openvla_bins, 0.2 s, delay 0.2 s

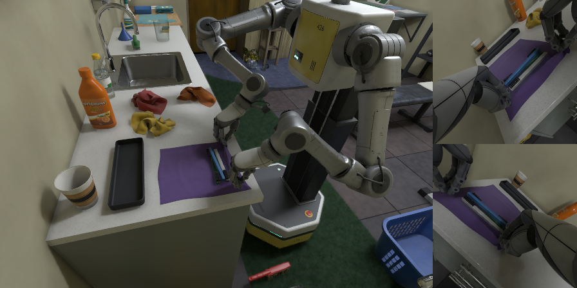R 35 -14 862, -6 75 65, -90 24 -36, 0, tips 19 54 130, 27 58 135, 7 57 135, -11 53 132. L 78 115 718, -6 75 66, 100 2 7, 0, tips 18 -46 134, 25 -57 136, 6 -54 135, -11 -56 131. Base. Camera 1505, 3 -75 -66

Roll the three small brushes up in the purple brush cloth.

128 128 128 128 128 128 0 128 128 128 128 128 128 128 128 128 128 128 128 127 129 127 128 122 120 111 127 133 128 127 124 127 128 124 128 128 121 127 128 128 128
